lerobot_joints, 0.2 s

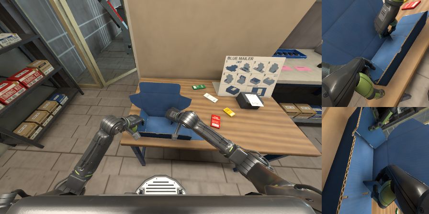R joints 27 27 -49 108 16 -65 -7, 483 -80 39, 37 -25 -89, 58 82 1, 0, tips 17 37 105, 19 51 108, 6 45 62, -11 43 56, -22 42 51. L joints 7 22 -21 125 23 -83 4, 398 129 62, 1 1 -100, -87 49 0, 44, tips 15 -7 125, 16 -89 125, 6 -43 73, -10 -41 66, -21 -39 60. Torso joints 459. Base. Head 0 50. Camera 96 -1 624, 64 0 -76, 0 -100 0
{"right_j1.pos": 26.9, "right_j2.pos": 26.8, "right_j3.pos": -49.4, "right_j4.pos": 108.1, "right_j5.pos": 15.8, "right_j6.pos": -64.6, "right_j7.pos": -7.3, "right_grip.pos": 0, "right_thumb_x.pos": 16.7, "right_thumb_y.pos": 36.7, "right_thumb_z.pos": 104.9, "right_index_x.pos": 19.5, "right_index_y.pos": 50.6, "right_index_z.pos": 107.8, "right_middle_x.pos": 6.4, "right_middle_y.pos": 45.2, "right_middle_z.pos": 61.6, "right_ring_x.pos": -10.5, "right_ring_y.pos": 43.2, "right_ring_z.pos": 55.7, "right_little_x.pos": -22.1, "right_little_y.pos": 41.9, "right_little_z.pos": 51.0, "left_j1.pos": 6.6, "left_j2.pos": 22.4, "left_j3.pos": -21.4, "left_j4.pos": 124.9, "left_j5.pos": 23.0, "left_j6.pos": -83.1, "left_j7.pos": 4.4, "left_grip.pos": 46, "left_thumb_x.pos": 15.2, "left_thumb_y.pos": -6.6, "left_thumb_z.pos": 124.7, "left_index_x.pos": 15.7, "left_index_y.pos": -88.5, "left_index_z.pos": 125.2, "left_middle_x.pos": 6.5, "left_middle_y.pos": -43.5, "left_middle_z.pos": 73.2, "left_ring_x.pos": -9.9, "left_ring_y.pos": -40.5, "left_ring_z.pos": 65.8, "left_little_x.pos": -21.0, "left_little_y.pos": -39.1, "left_little_z.pos": 59.6, "t1.pos": 459.3, "forward.pos": 0.0, "left.pos": 0.0, "turn_left.pos": 0.0, "pan.pos": 0.0, "tilt.pos": 50.0}

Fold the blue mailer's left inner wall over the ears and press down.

{"right_j1.pos": 26.5, "right_j2.pos": 26.8, "right_j3.pos": -49.8, "right_j4.pos": 107.1, "right_j5.pos": 16.0, "right_j6.pos": -64.0, "right_j7.pos": -7.4, "right_grip.pos": 0, "right_thumb_x.pos": 21.6, "right_thumb_y.pos": 56.7, "right_thumb_z.pos": 91.9, "right_index_x.pos": 23.2, "right_index_y.pos": 32.7, "right_index_z.pos": 93.8, "right_middle_x.pos": 6.3, "right_middle_y.pos": 44.8, "right_middle_z.pos": 62.8, "right_ring_x.pos": -10.7, "right_ring_y.pos": 43.5, "right_ring_z.pos": 55.4, "right_little_x.pos": -21.4, "right_little_y.pos": 41.1, "right_little_z.pos": 50.8, "left_j1.pos": 11.1, "left_j2.pos": 29.4, "left_j3.pos": -20.2, "left_j4.pos": 118.8, "left_j5.pos": 42.5, "left_j6.pos": -79.2, "left_j7.pos": -12.7, "left_grip.pos": 47, "left_thumb_x.pos": 15.3, "left_thumb_y.pos": -7.2, "left_thumb_z.pos": 124.7, "left_index_x.pos": 15.0, "left_index_y.pos": -90.1, "left_index_z.pos": 124.9, "left_middle_x.pos": 6.4, "left_middle_y.pos": -43.6, "left_middle_z.pos": 74.6, "left_ring_x.pos": -9.9, "left_ring_y.pos": -40.5, "left_ring_z.pos": 65.8, "left_little_x.pos": -21.1, "left_little_y.pos": -39.2, "left_little_z.pos": 59.3, "t1.pos": 458.6, "forward.pos": 0.0, "left.pos": 0.1, "turn_left.pos": 0.0, "pan.pos": 0.0, "tilt.pos": 50.0}
